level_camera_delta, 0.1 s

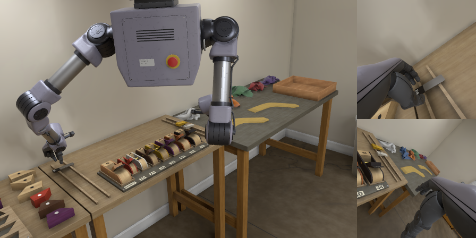R 154 677 1446, 13 99 6, 42 -11 90, 96, tips 15 -12 123, 26 105 124, 5 106 125, -16 106 122, -40 102 103. L -654 770 1400, 4 100 3, 68 0 -73, 33, tips 15 -23 124, 23 -71 125, 5 -71 125, -11 -40 66, -27 -38 59. Base. Camera 1698, -2 39 92, 100 6 0

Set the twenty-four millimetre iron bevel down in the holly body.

R500500500t500500500 L469504494497488504501t500501500i500499500r500500500l500500499
